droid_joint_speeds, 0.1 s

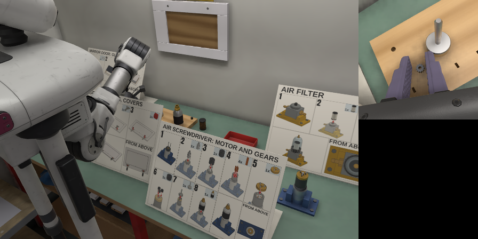R joints -14 113 -141 95 -112 63 133, 775 310 860, 69 -19 -70, -26 -97 0, 20. Torso joints 675. Base. Camera -69 -676 1638, 61 58 -55, 65 -76 -9

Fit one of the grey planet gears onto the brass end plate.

[0.00, 0.01, 0.00, 0.01, 0.00, 0.00, 0.00, 1.00, 0.000, 0.000, 0.000, 0.00]
